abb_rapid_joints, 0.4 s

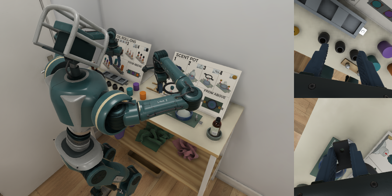R joints 94 36 -82 105 -84 99 -73, 432 -124 165, 0 0 -100, 60 80 0, 23. L joints 111 61 -103 105 102 -92 -110, 440 294 168, -1 -2 -100, 44 -90 1, 50. Torso joints 388. Base. Camera -261 -708 855, 54 54 -64, 70 -72 -2
T_ROB_R: MoveAbsJ [93.9,35.9,-82.0,105.4,-84.4,99.2,-72.9], vmax, fine, tool0;
T_ROB_R: g_MoveTo 23.2;
T_ROB_L: MoveAbsJ [110.6,60.6,-102.7,104.8,102.1,-92.2,-110.5], vmax, fine, tool0;
T_ROB_L: g_MoveTo 50.2;
Set_torso [387.9];
Set_base [0.0,0.0,0.0];

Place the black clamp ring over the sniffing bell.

T_ROB_R: MoveAbsJ [89.6,41.9,-84.7,97.2,-89.9,95.4,-45.5], vmax, fine, tool0;
T_ROB_R: g_MoveTo 14.0;
